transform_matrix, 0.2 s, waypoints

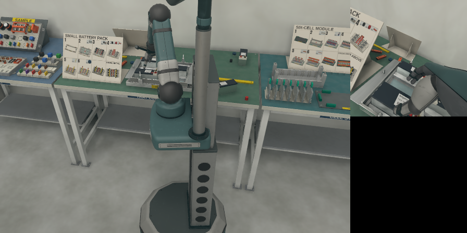R 208 -562 1002, 33 -7 -94, -22 -98 0, 68, tips 15 5 125, 21 88 126, 4 89 125. Base. Camera 49 1157 1947, -1 -78 -63, -100 2 -1
matrix: 0.918 -0.216 0.332 0.208 -0.203 -0.976 -0.075 -0.562 0.340 0.001 -0.940 1.002; gripper: 0.068; thumb: 0.015 0.005 0.125; index: 0.021 0.088 0.126; middle: 0.004 0.089 0.125
base: 0.000 0.000 0.000

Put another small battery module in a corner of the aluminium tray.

matrix: 0.918 -0.215 0.332 0.208 -0.202 -0.977 -0.074 -0.562 0.341 0.001 -0.940 1.002; gripper: 0.069; index: 0.021 0.089 0.126
base: -0.006 0.000 -0.004
